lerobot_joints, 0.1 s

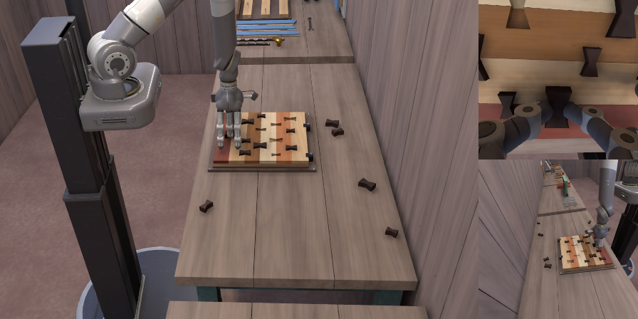R joints -24 48 15 125 130 -20 8, 377 232 57, 0 -7 -100, -8 -99 7, 10, tips 0 -18 176, 30 95 176, 0 15 178, -30 94 176. Torso joints 956. Base. Camera 419 -1309 1077, -1 80 -60, 100 -2 -4
{"j1.pos": -24.1, "j2.pos": 48.4, "j3.pos": 15.0, "j4.pos": 124.8, "j5.pos": 130.1, "j6.pos": -20.5, "j7.pos": 8.5, "grip.pos": 7, "thumb_x.pos": 0.0, "thumb_y.pos": -18.4, "thumb_z.pos": 175.6, "index_x.pos": 30.3, "index_y.pos": 94.7, "index_z.pos": 176.3, "middle_x.pos": 0.0, "middle_y.pos": 15.2, "middle_z.pos": 178.0, "ring_x.pos": -30.3, "ring_y.pos": 94.0, "ring_z.pos": 176.0, "t1.pos": 955.8, "forward.pos": 0.0, "left.pos": 0.0, "turn_left.pos": 0.0}

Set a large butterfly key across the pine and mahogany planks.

{"j1.pos": -24.2, "j2.pos": 48.4, "j3.pos": 14.9, "j4.pos": 124.8, "j5.pos": 130.1, "j6.pos": -20.5, "j7.pos": 8.5, "grip.pos": 6, "thumb_x.pos": 0.0, "thumb_y.pos": -19.4, "thumb_z.pos": 175.6, "index_x.pos": 30.3, "index_y.pos": 95.3, "index_z.pos": 176.0, "middle_x.pos": 0.0, "middle_y.pos": 16.2, "middle_z.pos": 178.0, "ring_x.pos": -30.3, "ring_y.pos": 94.1, "ring_z.pos": 175.9, "t1.pos": 955.8, "forward.pos": -0.1, "left.pos": 0.0, "turn_left.pos": 0.0}
